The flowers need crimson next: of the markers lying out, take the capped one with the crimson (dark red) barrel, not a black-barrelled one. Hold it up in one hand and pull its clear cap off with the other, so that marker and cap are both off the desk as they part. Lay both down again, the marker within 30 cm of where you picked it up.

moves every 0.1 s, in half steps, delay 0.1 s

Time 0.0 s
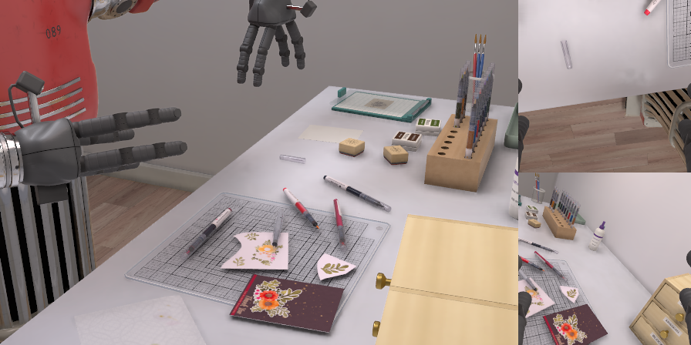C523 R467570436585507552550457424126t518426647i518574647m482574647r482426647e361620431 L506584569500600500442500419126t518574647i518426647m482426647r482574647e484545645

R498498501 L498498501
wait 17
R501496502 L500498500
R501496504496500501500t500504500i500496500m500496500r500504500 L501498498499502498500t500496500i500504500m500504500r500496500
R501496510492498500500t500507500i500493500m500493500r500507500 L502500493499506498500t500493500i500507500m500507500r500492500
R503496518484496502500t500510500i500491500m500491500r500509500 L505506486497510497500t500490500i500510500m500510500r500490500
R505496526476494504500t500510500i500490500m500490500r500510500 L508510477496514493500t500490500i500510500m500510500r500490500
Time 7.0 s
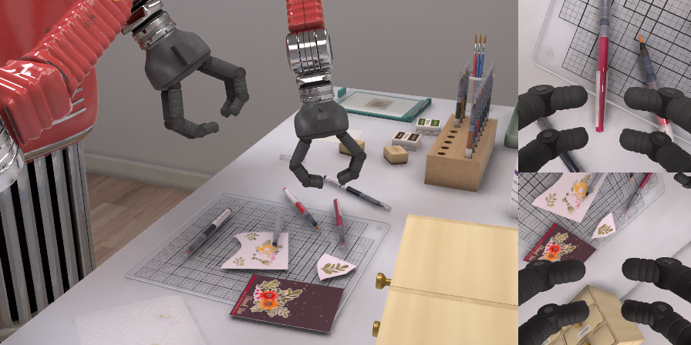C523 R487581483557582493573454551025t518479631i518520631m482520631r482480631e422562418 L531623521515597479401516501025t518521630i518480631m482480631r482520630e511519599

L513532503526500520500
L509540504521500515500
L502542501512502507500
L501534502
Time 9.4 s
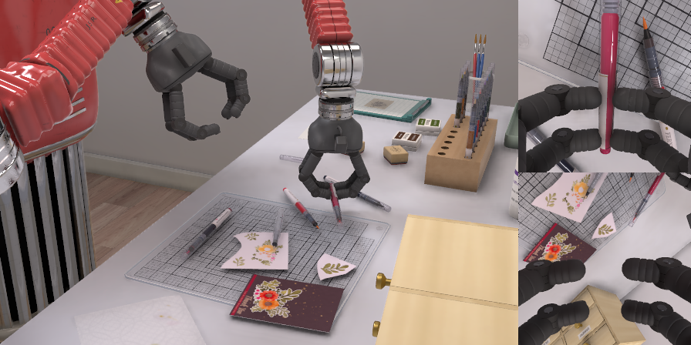C523 R487582483557582493573454551025t518479631i518520631m482520631r482480631e422563418 L531626521500600493400500500006t518512629i518490629m482491630r482512629e514521588

R514520498 L432444477474482517500
R516524498 L429458476475482521500
R516524500 L424468473476482525500
R516522498 L422480473478484527500
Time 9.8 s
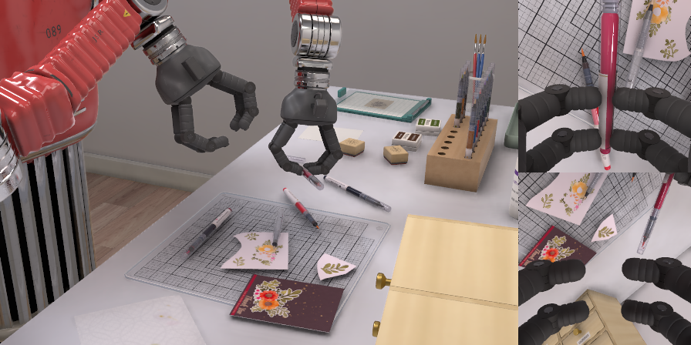C523 R491587482556582493573455551025t518479631i518520631m482520631r482480631e422565418 L516615516490596474401487489006t518512629i518490629m482491630r482512630e510518600

R516524498 L420488472481484530500
R518524499 L418492472483486529500
R516522498 L422496473484486527500e502506499
R510518499 L434502476487488522500
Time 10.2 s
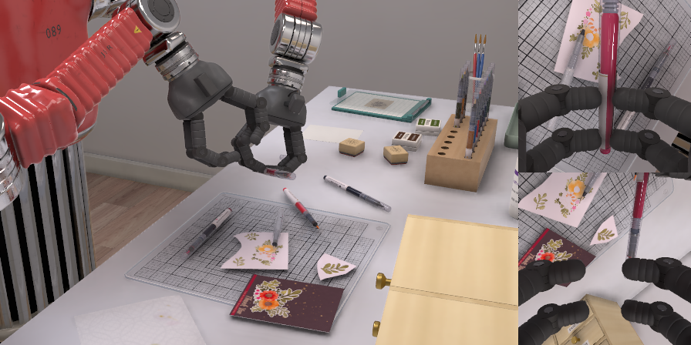C523 R495593482556582493573455551025t518479631i518520631m482520631r482480631e421568419 L499613509475588460408465481006t518512629i518490629m482491630r482512630e510521605

R508512498 L447504481490492515500
R504504501 L468502490494496508500
R502500501 L482500496497498505500
hold
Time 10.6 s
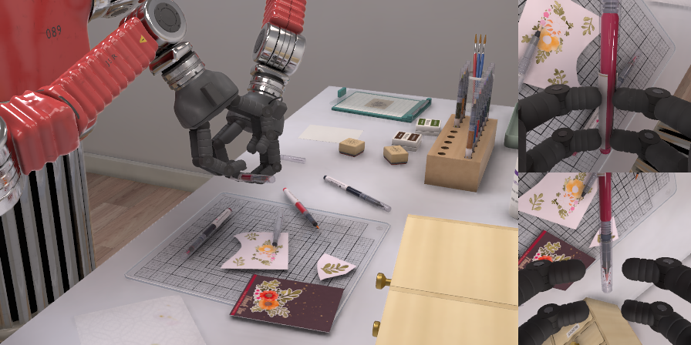C523 R496595482557582493573454551025t518479631i518520631m482520631r482480631e421569419 L490614505469583453413455479006t518512629i518490629m482491630r482512630e511522603

R498498501 L498498501498500501500
hold
hold
R506508498
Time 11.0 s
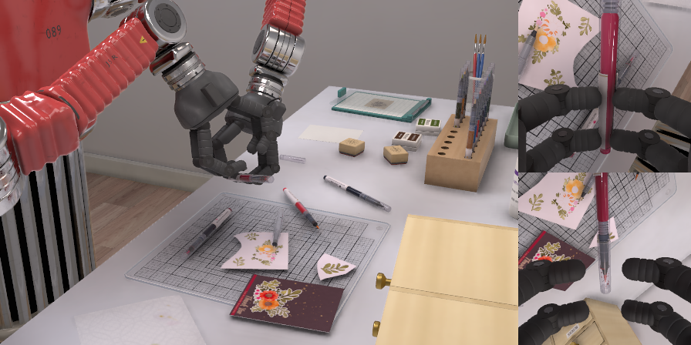C523 R496595482557582493573454551025t518479631i518520631m482520631r482480631e421569419 L489614505468582452414454479006t518512629i518490629m482491630r482512630e511523603

R516520498502502499500
R522530496
R524532496
R518524497 L498496501
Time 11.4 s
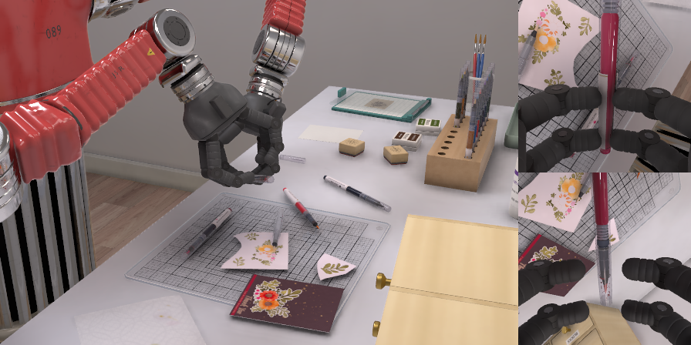C523 R500600481557582493573454550025t518479631i518520631m482520631r482480631e421572420 L489614505468582452414454479006t518512629i518490629m482491630r482512630e511523603

R511514501
hold
hold
hold
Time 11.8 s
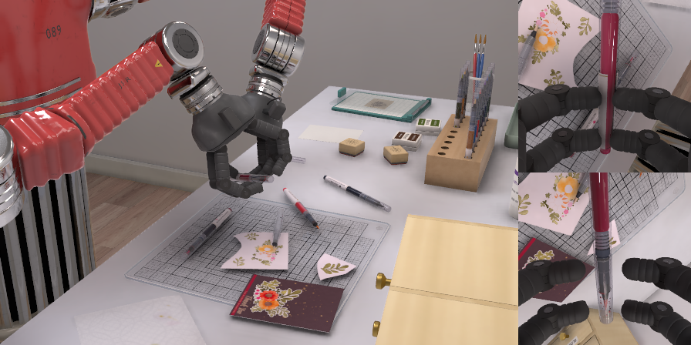C523 R502604481557582493573454550025t518479631i518520631m482520631r482480631e421573421 L489614505468582452414454479006t518512629i518490629m482491630r482512630e511523603

Rt500504500i500496500m500496500r500504500
Rt500506500i500495500m500495500r500505500
Ri500495500m500495500r500505500 Li500519488r500480486
Rt500503500i500495500m500495500r500505500
Rt500503500i500495500m500495500r500505500
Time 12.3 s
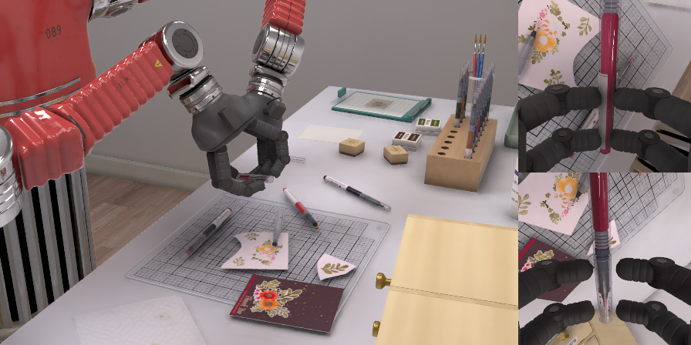C523 R502604481557582493573454550015t518485631i518516631m482516631r482484631e421573421 L489614505468582452414454479006t518512629i518490629m482491630r482512629e511523603

Ri500495500m500495500r500505500
Rt500501500i500495500m500495500r500505500
Rt500501498i500496497m500496497r500504497
Rt500507495i500488492m500488492r500512492
R499496498t500513492i500482487m500481487r500520486 L499498502
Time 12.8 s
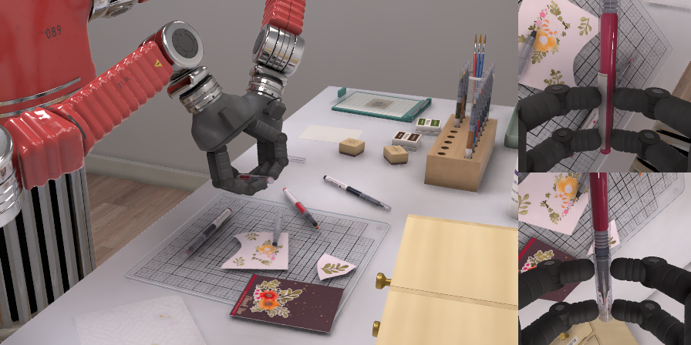C523 R502603481557582493573454550009t518486631i518511631m482512631r482488632e421573421 L489614505468582452414454479006t518512629i518490630m482491630r482512629e511523603

R502494493t500513491i500480486m500480486r500521485 L497500505
R507490486t500512493r500520487 L496500507
R510488477t500511493 L493502512
R512484468 L489506520
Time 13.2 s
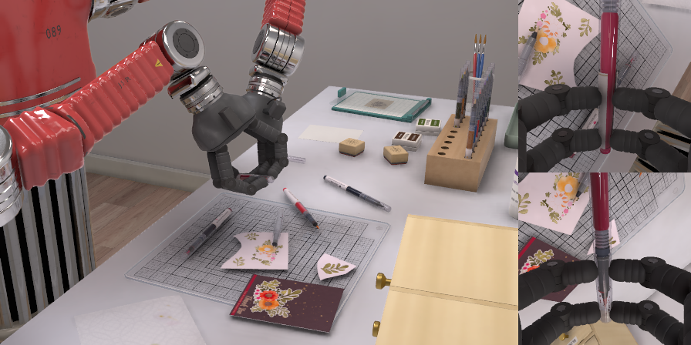C523 R502603480556582494573454550006t518489629i518510630m482510630r482489629e421573421 L489614505469582452413454479006t518512629i518490630m482491630r482512629e511523604

R511486470 L492504517
R510486475 L492502515
R509488479 L494500510
R507490486 L496500507
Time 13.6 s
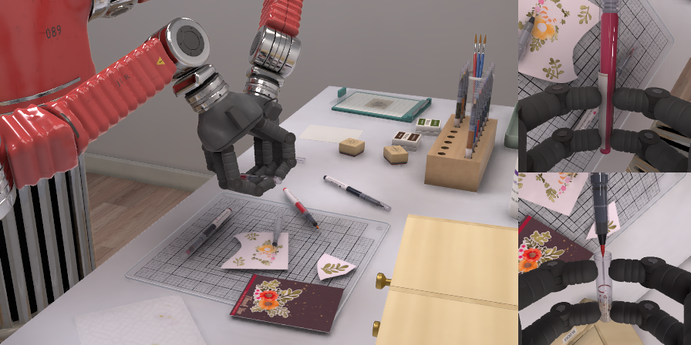C523 R505601474557582493573454550006t518489629i518510630m482511630r482489629e419571418 L487615508468582452414454479005t518512629i518490630m482491630r482512629e510523606

hold
hold
hold
R487498499501502504500t500508496i500484490m500484490r500516491 L511496503501502498500t500491495i500515491m500515490r500483489
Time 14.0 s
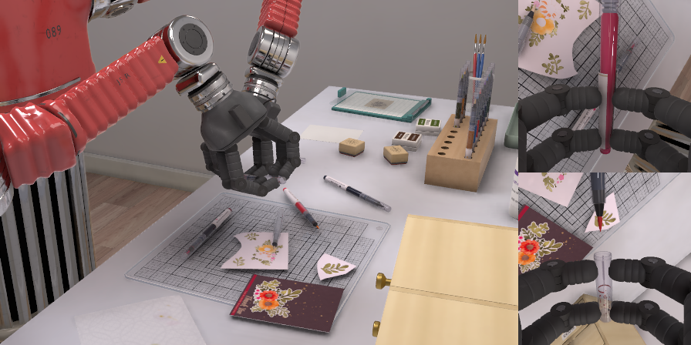C523 R506600472557582493573454550006t518489629i518510630m482511630r482489629e419571417 L487616509468582452414454479005t518512629i518490630m482491630r482512629e510523607

R472502497500502508500t500506497i500487492m500487492r500513493 L525496508505504495500t500494497i500512494m500512493r500486491
R450512493502502516500t500504498i500489494m500489494r500511495 L552496515510506489500t500495498i500510495m500510494r500488493
R433522489504504524500t500503498i500491495m500491495r500509495e478502481 L574496520512510482500t500496498i500508496m500509495r500490494
R427534489506504531500i500493496m500492496r500508496e479504483 L587494522517514477500t500496498i500507496m500507496r500491494
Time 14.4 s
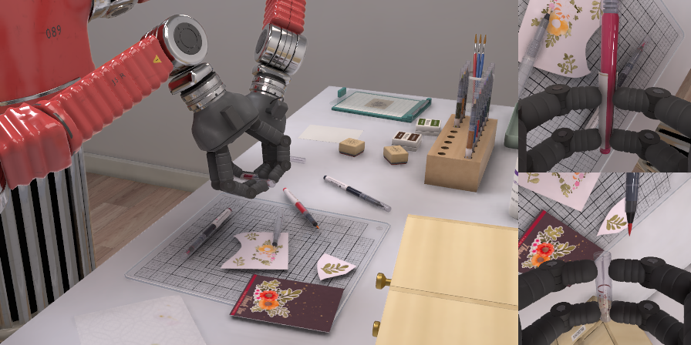C523 R501601471551585493576458549006t518488630i518510630m482511630r482489630e417571416 L493616511470585456411458480006t518512630i518490630m482491630r482512630e509523607

R431542490507504535500t500503498m500493496r500507496 L585494523518516474500t500497498i500506497r500492495
R438550492507506535500i500495497m500494497 L582498521520516474500m500506497
R450552493505506536500t500503499r500507497 L576502519520516474500i500505497r500493496
R459560494505504536500t500502499r500506497 L571508518522516475500m500505497
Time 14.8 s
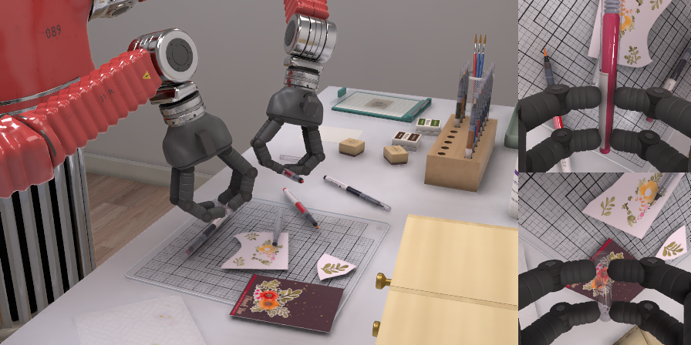C523 R485611469529595496586475544007t518487630i518510630m482511630r482489630e413573413 L512616516482594470404477486007t518513630i518490630m482490630r482512630e510519604

R468566496504502532500i500496498m500495497 L569514517523516477500
R478570496503502528500 L564526516523518479500r500494496
R487570497502502522500 L558538515524518481500t500498499i500505498
R494560500501502512500 L540554512520514489500
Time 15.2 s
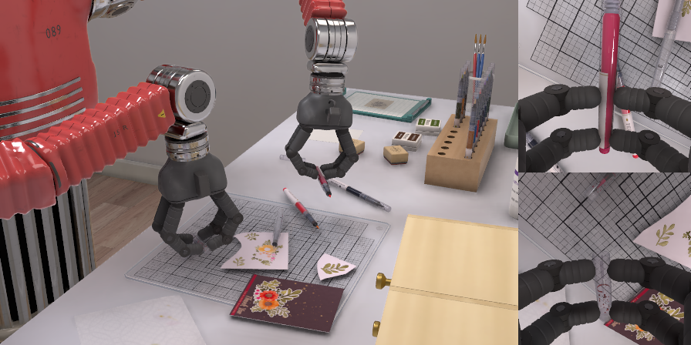C523 R478626467506600499591495542007t518487630i518510630m482511630r482489630e412579416 L527620520495599488400495496007t518513630i518490630m482490630r482512629e511515593

R496548501501500504500 L527564507515510494500m500505498r500494497
R498526501 L511558503510504497500
R499512502500500500500 L502544501
R500504500 L501528502
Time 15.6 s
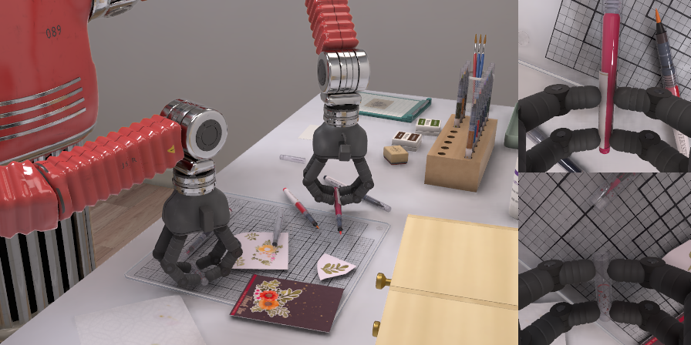C523 R477636467500600500591500541007t518487630i518510630m482511630r482489630e412583418 L534633522500600500400500504007t518513630i518490631m482490630r482512629e514520582

L499514502
L498504501
hold
hold
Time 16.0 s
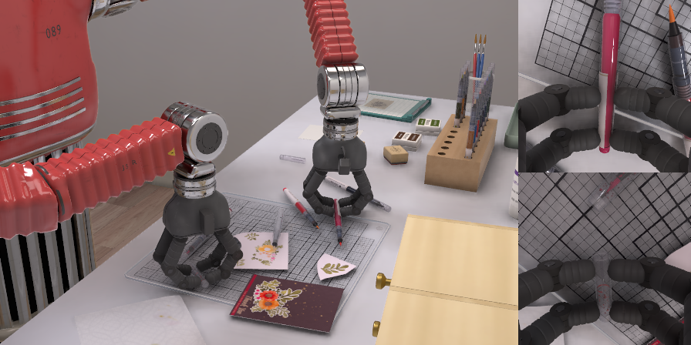C523 R477637467500600500591500541007t518487630i518510630m482511630r482489630e412583418 L534637522500600500400500504007t518513630i518490631m482490630r482512630e515523580

Rt500502499i500497499m500496498r500504498 L500498500500502500500i500504498m500504498r500496498
Rt500501500i500499500m500499500r500502500 Lt500499499i500501499m500501499r500498499
Rt500499500i500501500m500501500r500500501 Lt500501500i500499500m500499500r500501500
R498498501r500499500 L498496501500498500500
